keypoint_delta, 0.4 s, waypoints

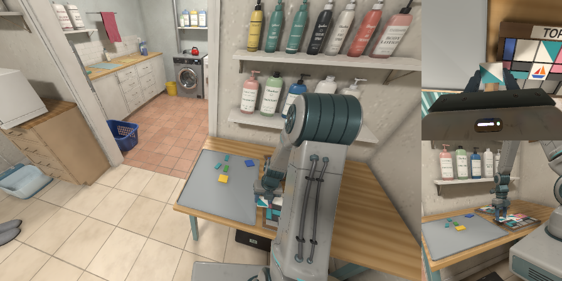R 244 686 409, -1 100 1, 99 1 -13, 49. Base. Camera 749, 0 62 78, 100 0 0

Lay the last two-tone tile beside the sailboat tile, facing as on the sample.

R574507438507500506494499494 B500500500
